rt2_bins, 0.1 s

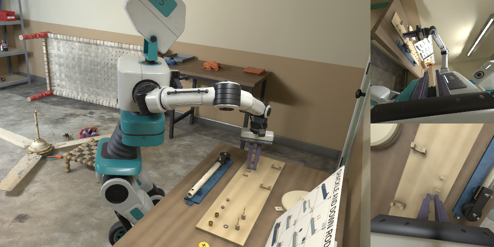R 496 -243 24, 0 0 -100, -92 38 0, 15. L 232 149 240, 5 -100 0, -1 0 100, 24. Base. Camera -31 -1369 701, 18 91 -38, 98 -17 6

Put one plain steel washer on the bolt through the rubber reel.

0 128 128 128 128 128 128 236 128 128 128 128 128 128 208 128 128 128
